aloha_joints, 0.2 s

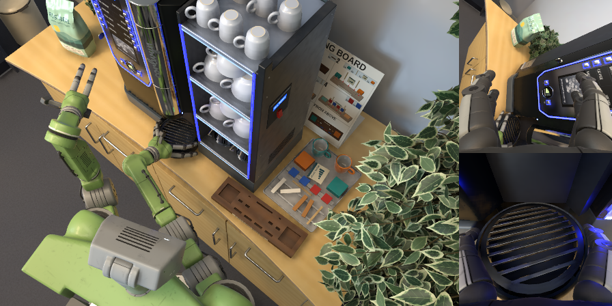R joints -62 50 14 29 95 87 -38, 588 305 37, 88 -12 -47, -13 -99 0, 126, tips 19 -90 135, 18 80 142, -18 95 133, -18 -103 128. L joints 49 12 80 84 137 145 -89, 443 524 392, 74 50 -44, 60 -20 78, 126, tips 18 74 147, 18 -74 147, -18 -74 147, -18 74 147. Torso joints 592. Base. Camera -19 -275 1493, 39 23 -89, 47 -88 -2
[0.849, 0.202, 1.393, 1.457, 2.386, 2.523, -1.550, 1.00, 0.018, 0.074, 0.147, 0.018, -0.074, 0.147, -0.018, -0.074, 0.147, -0.018, 0.074, 0.147, -1.074, 0.874, 0.243, 0.500, 1.660, 1.510, -0.661, 1.00, 0.019, -0.090, 0.135, 0.018, 0.080, 0.142, -0.018, 0.095, 0.133, -0.018, -0.103, 0.128, 0.592, 0.000, 0.000, 0.000]

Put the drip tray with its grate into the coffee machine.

[0.848, 0.201, 1.397, 1.457, 2.383, 2.525, -1.552, 1.00, 0.018, 0.074, 0.147, 0.018, -0.074, 0.147, -0.018, -0.074, 0.147, -0.018, 0.074, 0.147, -1.073, 0.858, 0.249, 0.510, 1.663, 1.509, -0.662, 1.00, 0.018, -0.106, 0.122, 0.018, 0.114, 0.117, -0.018, 0.102, 0.129, -0.018, -0.104, 0.127, 0.592, 0.000, 0.000, 0.000]
